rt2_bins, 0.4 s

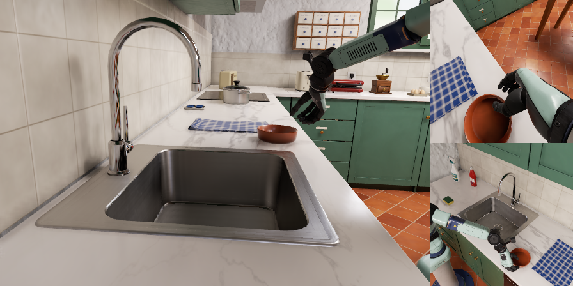R 285 -619 999, 61 -26 -75, -69 -63 -34, 32, tips 15 23 124, 21 71 126, 4 70 125, -13 71 121, -27 73 109. Camera 482 562 1187, 8 -96 -25, -100 -9 2

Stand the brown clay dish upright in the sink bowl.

0 136 125 100 128 128 128 169 128 128 128 128 128 128 128 128 128 128 128 128 128 128 128
